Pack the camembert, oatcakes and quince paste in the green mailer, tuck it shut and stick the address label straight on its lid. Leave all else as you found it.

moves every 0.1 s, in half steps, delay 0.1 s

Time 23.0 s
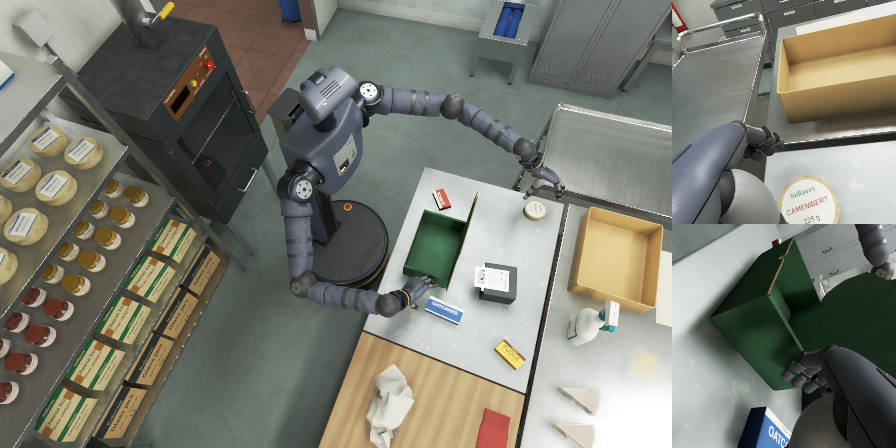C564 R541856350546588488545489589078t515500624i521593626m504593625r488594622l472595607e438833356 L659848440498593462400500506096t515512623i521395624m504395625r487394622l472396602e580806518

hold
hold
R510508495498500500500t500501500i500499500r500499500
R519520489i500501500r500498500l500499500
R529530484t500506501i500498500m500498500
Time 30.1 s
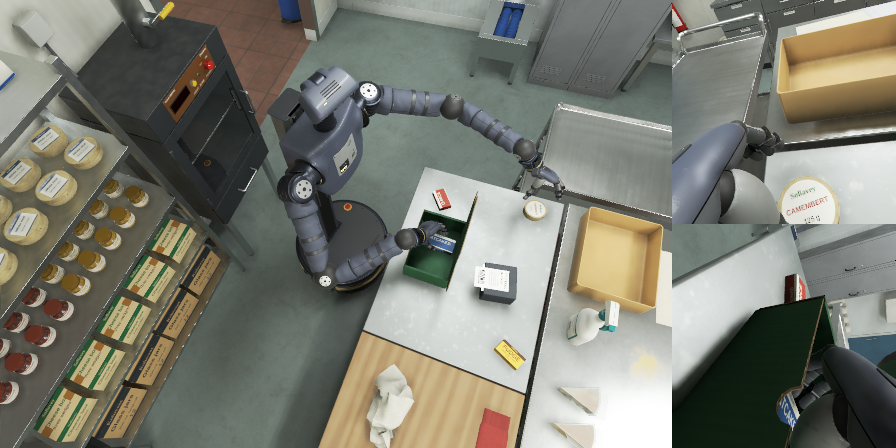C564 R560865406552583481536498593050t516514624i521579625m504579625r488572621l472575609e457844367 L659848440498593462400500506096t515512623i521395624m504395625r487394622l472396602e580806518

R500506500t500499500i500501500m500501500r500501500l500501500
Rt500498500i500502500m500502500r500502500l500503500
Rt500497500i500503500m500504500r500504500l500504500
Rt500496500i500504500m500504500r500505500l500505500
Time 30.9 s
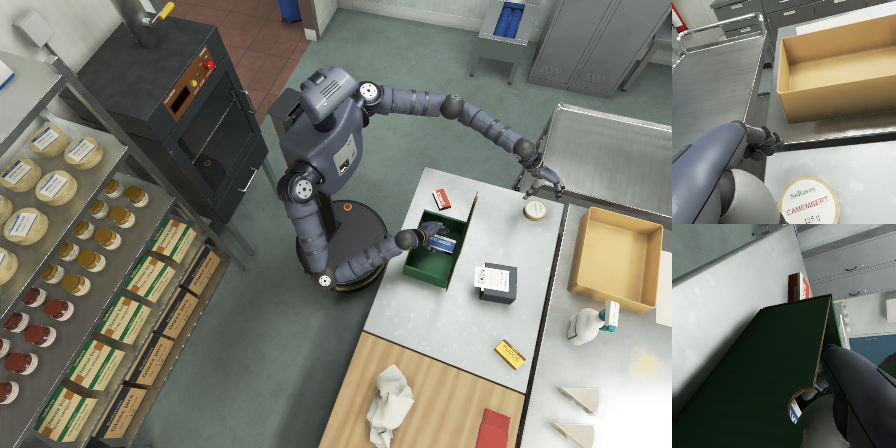C564 R560866406552583481537498593066t516506624i521587626m504587625r488586622l473587609e457845367 L659848440498593462400500506096t515512623i521395624m504395625r487394622l472396602e580806518

R500484500r500501500l500502500 L500514496
R500466500l500502500 L498530492t500499501i500501501m500501500r500501500l500501501
R500444500 L497546490
R498426500 L497556490t500498501i500502501m500502500r500502500
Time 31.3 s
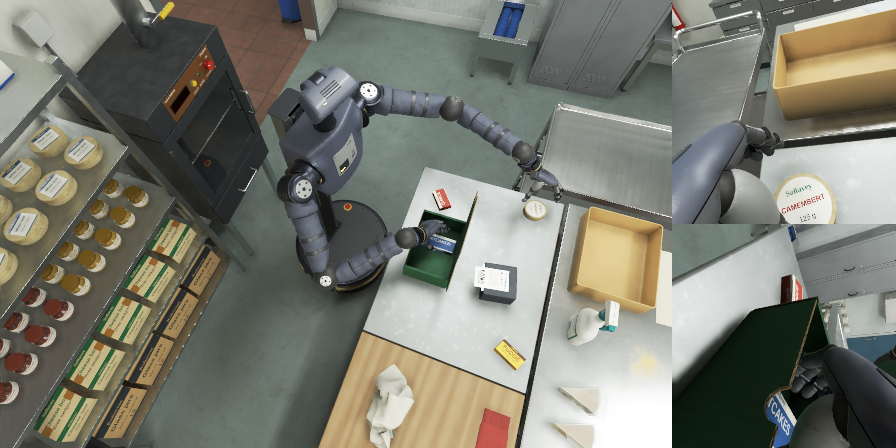C564 R560859406552583481536498593066t515506624i521587626m504587625r488587622l473589609e459842366 L659854438498593463400500506096t515511623i521395625m504395625r488395622l472397603e580808516

R498418500 L497554490
R500420500 L500546494t500496501i500506501m500504500r500504500l500501501
R500436500 L500538498t500494501i500505501m500505500r500505500l500502501
R500456500 L500530498i500505500m500505500r500505500
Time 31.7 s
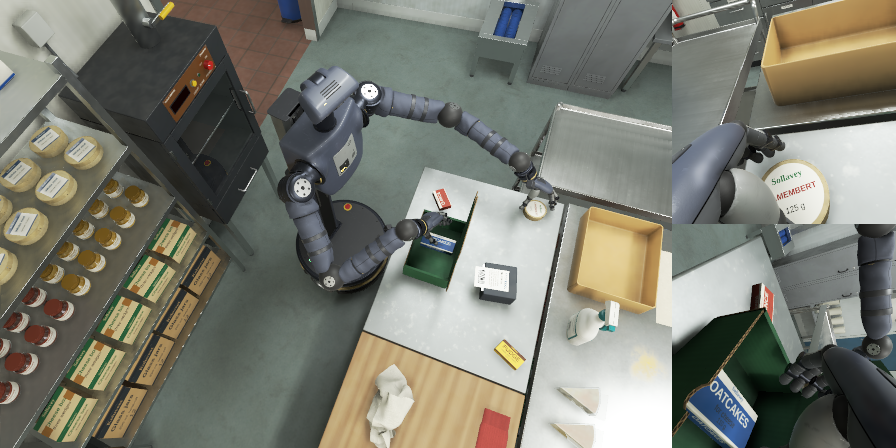C564 R560843406552583481537499593066t515506624i521587626m504587625r488587622l473588609e464836363 L659864437498593462400500506092t515507624i521401626m504399625r488399622l472398604e578813513

R500478500 L500518498m500504500r500504500l500504502
R500492500
hold
Li500504500m500505500r500505500l500502501
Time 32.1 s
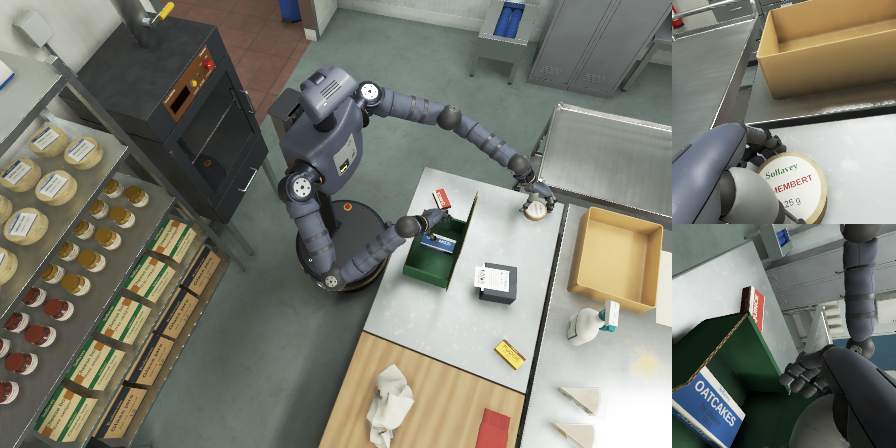C564 R560840406552583481537499593066t515506624i521587626m504587625r488587622l473588609e466835362 L659867436498593462400500506086t515504625i521403626m504403625r488403622l472404606e578814512

Lt500505499l500505502
Li500504500m500505500r500505500
Lt500504499i500504500m500505500r500505500l500504502
Li500504500m500505500r500505500l500507501
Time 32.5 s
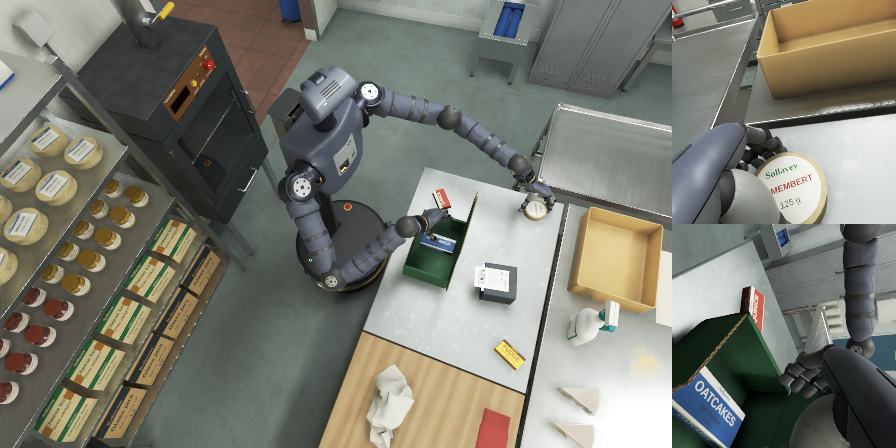C564 R560840406552583481537499593066t515506624i521587626m504587625r488587622l473588609e466835362 L659867436498593462400500506085t515508624i521408626m504408625r488409622l472408608e578814512

Li500504500m500505500r500505500l500506501
Li500504500m500505500r500505500l500503500
Li500504500m500505500r500505500l500498499
Li500504500m500505500r500505500l499497498
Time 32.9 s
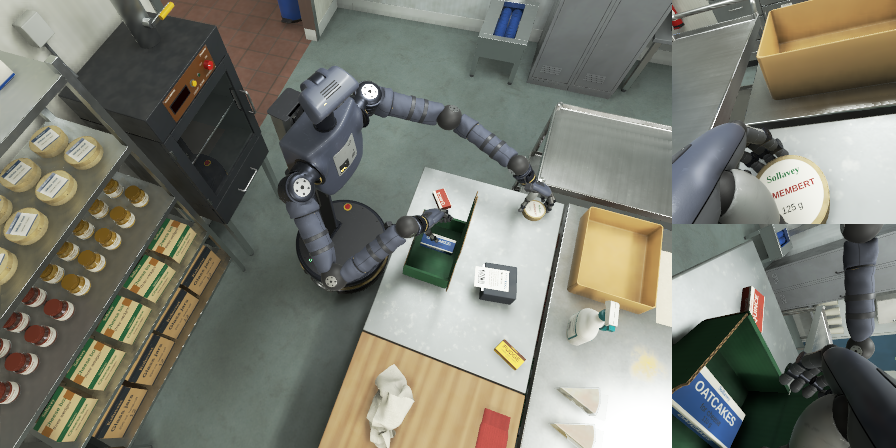C564 R560840406552583481537499593066t515506624i521587626m504587625r488587622l473588609e466835362 L659867436498593462400500506079t515508624i521413626m504414625r488415622l473418611e578814512

Li500504500m500505500r500505500l499497498
Li500505500m500499500r500505500l499497498
Lr500505500l499496498
Lt500495501i500501500m500501500r500502500l499492498
